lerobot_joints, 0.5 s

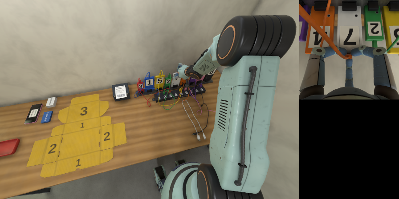R joints 20 33 106 -58 -19 -15, 619 -170 935, 72 0 -70, 35 86 36, 14, tips 0 -15 131, 12 7 130, -14 8 131. Torso joints 270. Base. Camera 43 193 1509, 56 -14 -82, -24 -97 0
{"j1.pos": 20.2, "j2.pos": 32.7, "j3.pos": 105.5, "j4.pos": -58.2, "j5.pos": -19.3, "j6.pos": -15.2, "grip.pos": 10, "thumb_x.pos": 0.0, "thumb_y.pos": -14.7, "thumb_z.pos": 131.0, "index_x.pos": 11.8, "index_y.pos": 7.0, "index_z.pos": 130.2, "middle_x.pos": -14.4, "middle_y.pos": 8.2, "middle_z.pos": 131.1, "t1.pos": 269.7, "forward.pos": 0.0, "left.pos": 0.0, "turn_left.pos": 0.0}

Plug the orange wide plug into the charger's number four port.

{"j1.pos": 20.2, "j2.pos": 32.6, "j3.pos": 105.4, "j4.pos": -58.7, "j5.pos": -19.1, "j6.pos": -14.7, "grip.pos": 0, "thumb_x.pos": 0.0, "thumb_y.pos": -11.4, "thumb_z.pos": 130.1, "index_x.pos": 7.7, "index_y.pos": 4.5, "index_z.pos": 129.2, "middle_x.pos": -9.4, "middle_y.pos": 5.2, "middle_z.pos": 129.1, "t1.pos": 269.7, "forward.pos": -0.1, "left.pos": 0.0, "turn_left.pos": 0.0}
